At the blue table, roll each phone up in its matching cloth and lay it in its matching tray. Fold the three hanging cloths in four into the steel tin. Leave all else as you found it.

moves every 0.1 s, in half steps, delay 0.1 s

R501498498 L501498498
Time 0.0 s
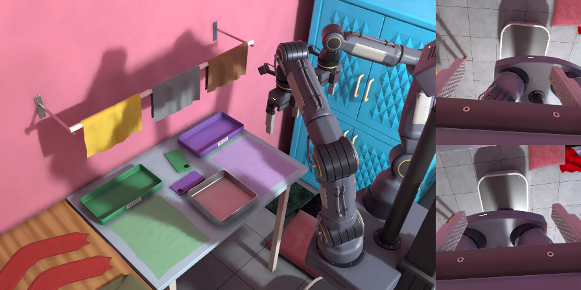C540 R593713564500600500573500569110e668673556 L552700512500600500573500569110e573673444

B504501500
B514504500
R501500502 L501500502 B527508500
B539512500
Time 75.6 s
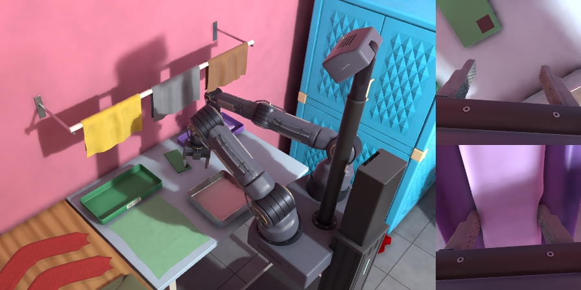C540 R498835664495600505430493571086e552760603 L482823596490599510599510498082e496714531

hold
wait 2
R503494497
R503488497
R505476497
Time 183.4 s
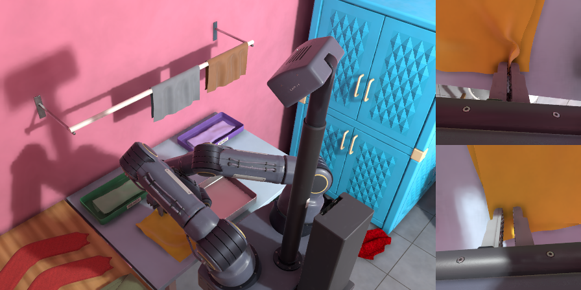C540 R451837541500600500428500431012e497728501 L489837506500600500566500575003e447715486

L504502499
L504504499
hold
hold
hold
hold
L501504498
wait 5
R498500501500498500500
R495498503
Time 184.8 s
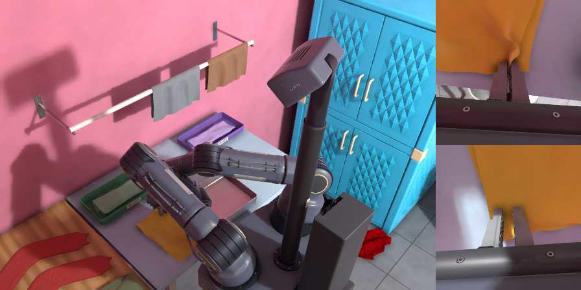C540 R451837541500600500428500431012e497728501 L489837506500600500566500575003e447715486

R495498503501496502500
R495500503501496502500
R494500502500496500500
R493498504500496500500
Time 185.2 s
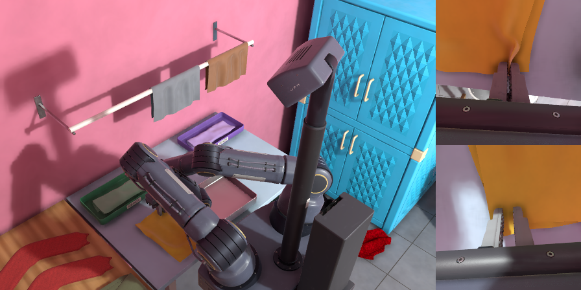C540 R450837542500600500430500429012e497729502 L489837506500600500566500575003e447715486

R493498504500496500500
R495500503500496500500
R495500503501494502500
R495500503
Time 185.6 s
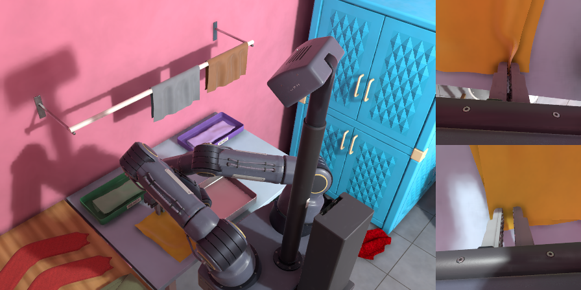C540 R448837542500600500433500426012e497730503 L489837506500600500566500575003e447715486

R496500501500498500500
R500500500
hold
hold
L504502499
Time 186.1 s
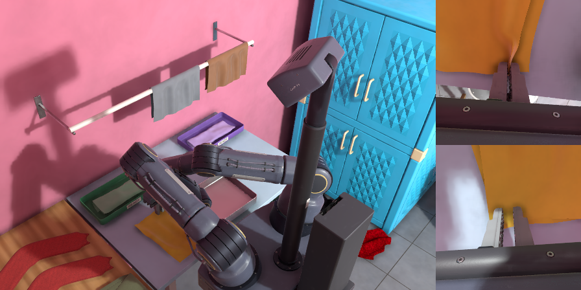C540 R448837543500600500433500426012e497730504 L489837506500600500566500575003e447715486

R502498499 L504500499
R502496499 L502496499
R502494499500502500500 L504492499499500498505
R502492499 L504492499
R502492499 L502494501500500500513
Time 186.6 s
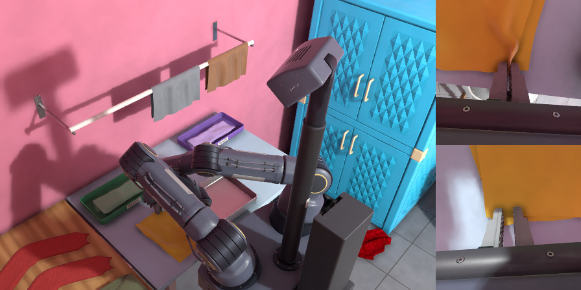C540 R447836543500600500432500426012e497730504 L489836506501600500566500575003e447715485

R502492499 L505496505
R502490499501500502503 L508498506500500500522
R502488499 L510500508e499508502
R502486499500500500506 L508498508500500500505e494512500
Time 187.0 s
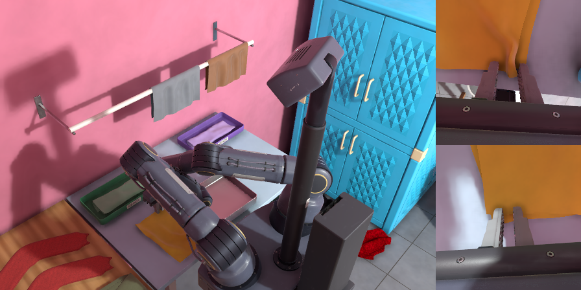C540 R447834543499600500432500426012e497728503 L491835507501600500566500575025e448715486

R502486499500502500500 L508496506e496508499
R502486499500504500508 L507492504500500500503e502500501
R505486497500504500500 L505488503500502500500e501494498
R505482497500506500507 L501482502501504502500e498488492
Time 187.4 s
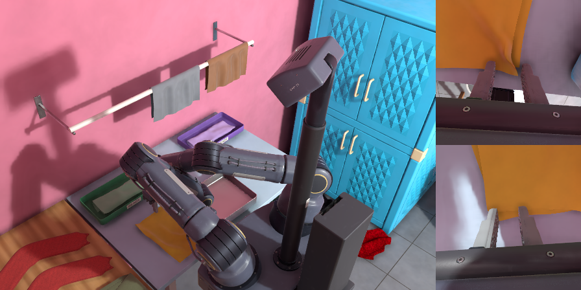C540 R448831542499600500431500428025e497726502 L491834508501600500567500575033e447715485

R507482494500508500500 L493476498501508502500e496482485
R509482494500510500503 L486472495500510500503
R509486494500510500500 L488474493500510500500
R507490496 L490480494500508500500
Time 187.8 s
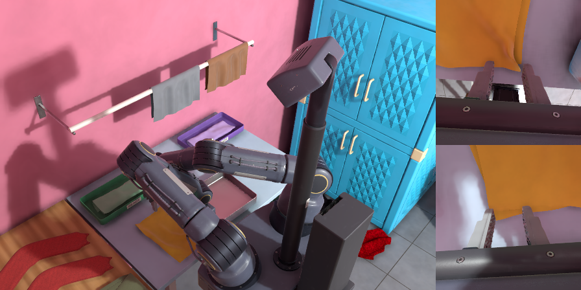C540 R449828541499600500426500433035e498723500 L489828508500600500571500570036e446710481

R506494498500502500500 L497490497
R504498499500502500500 L500496500
hold
R502498499
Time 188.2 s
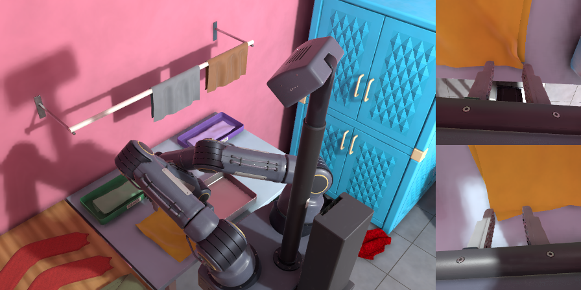C540 R449827541500600500425500434035e498722500 L488827507500600500572500569036e446709480

hold
hold
R502498501
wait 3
R504498501 L499498496500502500500
R505498503500502500500 L496498493500504500500
R507496504500508500500 L489496489500510500500
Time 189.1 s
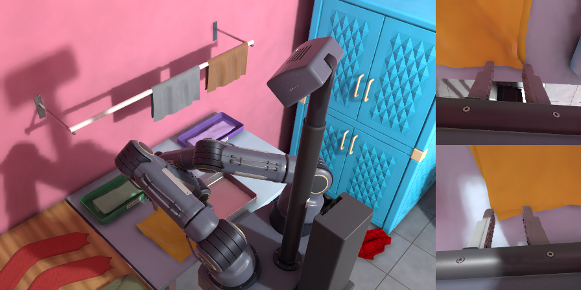C540 R449827541500600500425500434035e498722500 L488827507500600500573500568036e446709479

R512494507500514500500 L481494484500516500500
R517492508500520500500 L476494479500522500500
R517492508500524500500 L473494476501526502500
R518492506500524500500 L470492479501526502500
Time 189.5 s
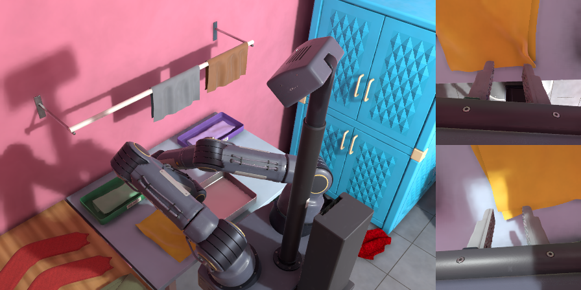C540 R452826543500600500418500443035e499721500 L483826503501600500582500558036e443706474

R519494503500524500503 L470494481500526500500
R521494503500524500500 L471494483500526500500
R521494501500524500500 L469494485500526500500
R523494500500526500500 L468496490501528502500
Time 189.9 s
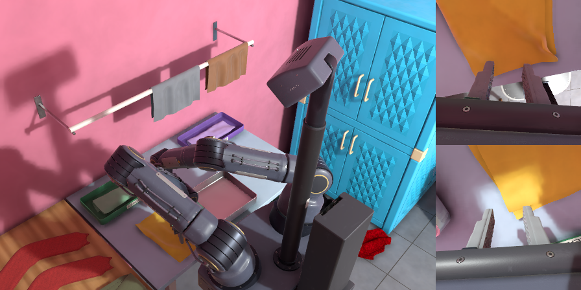C540 R456825544500600500409500460038e499719498 L476825499500600500591500540036e440704467

R522496498500530500500 L469498492501530502503
R522498496500532500500 L469496492500532500500
R521498492500530500500 L471496493500532500500
R523498492500530500500 L472498495500530500500
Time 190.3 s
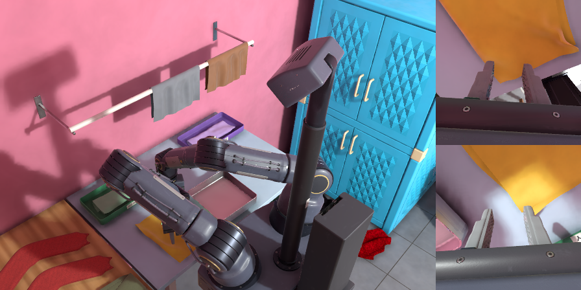C540 R460825543500600500402500481038e500717495 L469824497500600500598500518037e438703461

R523498492500532500500 L471500499498530501500
R522498488500532500500 L471500501499532502500e486508479
R519498487500530500500 L474498503501532502500e486510479
R519498485500532500500 L474498505500532500500e489506482
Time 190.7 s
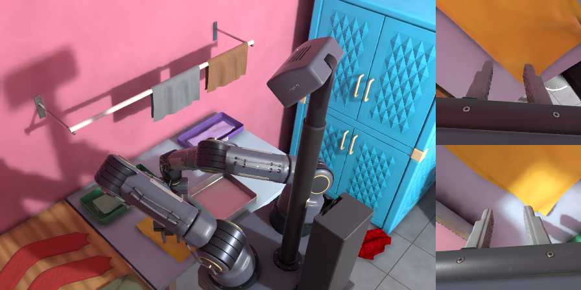C540 R464825541500600500400500505038e501716491 L462824497500600500600500495039e436704457

R518500483500532500500 L475500507500530500500
R518500483500530500500 L477500508500530500500
R518500481500530500500 L478500510500532500500
R515500479500532500500 L480500511501532502500
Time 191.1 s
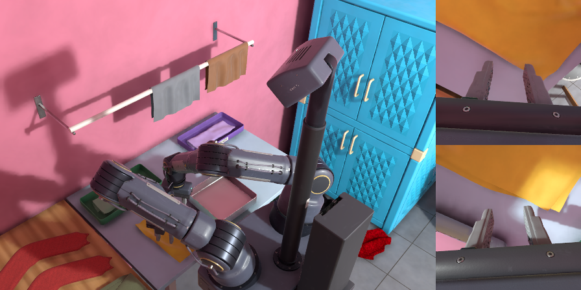C540 R468825537500600500404500528038e501715487 L456825499500600500596500472039e434705454

R513500478500532500500 L483500513501532502500
R512502476500530500500 L486500516500532500500
R510504477498530501500 L488504516500530500500
R508514477498528501500 L492514517500528500500
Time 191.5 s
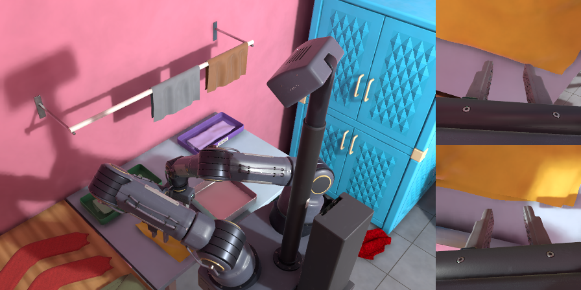C540 R470825532500600500413500550038e502716481 L452825502500600500586500449039e433708454

R505524480500524500500 L494524518500524500500
R502522485500516500500 L499520513500516500500
R502514491500510500500 L500512506501510502500
L503506503
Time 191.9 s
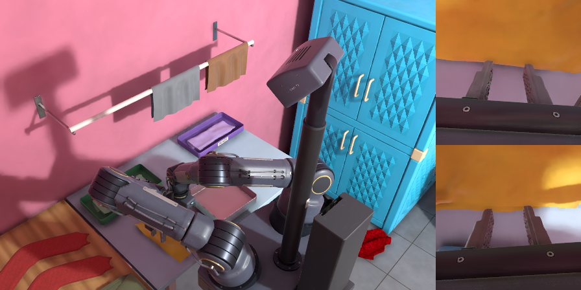C540 R470830529500600500422500563038e502719479 L451829505500600499577499437039e432712457

L502500501
R502498499
hold
L502500499
R504502499500502500500 L502502499500502500500
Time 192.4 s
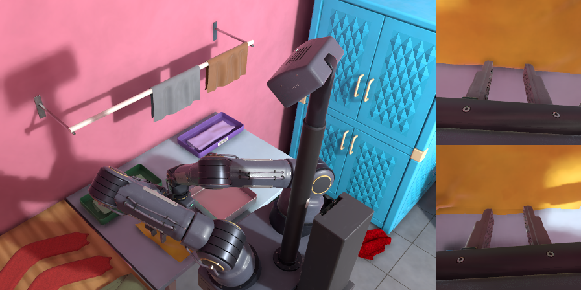C540 R470830528500600500423500564038e502719479 L451830505500600500577500436039e432712457

R504508499 L502506499
R504514499500502500500 L502512499502502499500
R503518497500504500500 L502518501502504499500
R505518497500504500500 L502520501500504500500e493524504
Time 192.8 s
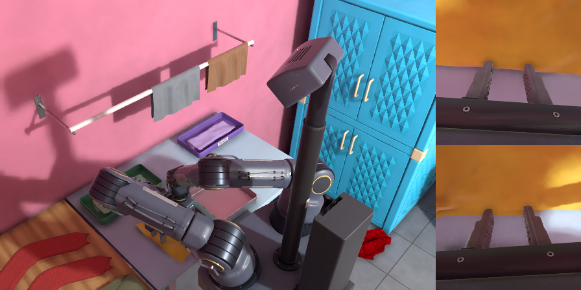C540 R471832528500600500424500565038e501721479 L451832505500600500576500435039e431715458

R505518497500504500500 L502518501500504500500
R504514499500504500500 L502514501
R502510499 L502510501500502500500
hold
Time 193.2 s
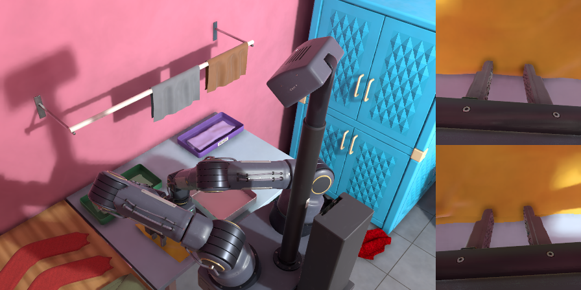C540 R471836528501600500426501568038e501724479 L451836505500600500574500433039e431718459

hold
hold
R504500499 L502500499
R504504499 L502504499
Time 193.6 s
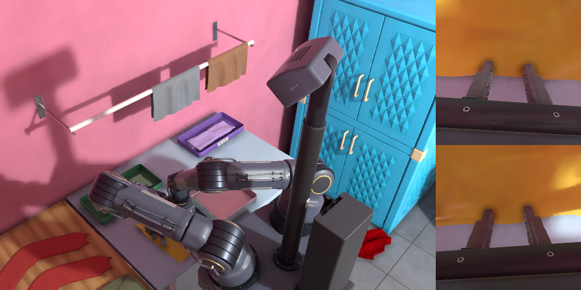C540 R471836528501600500426500567038e501724479 L451836505501600500574500432039e431718459

R502506499 L502504499
R502506499 L504504499
R502508499 L502506499
hold
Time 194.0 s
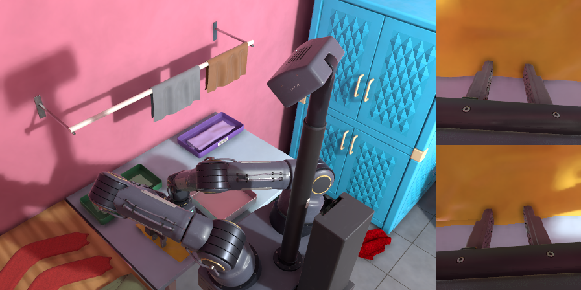C540 R471837528500600500426500567038e501724479 L451837505500600500574500432039e430719459

R502506499500500500496 L502506499500500500496
hold
L504504499
hold
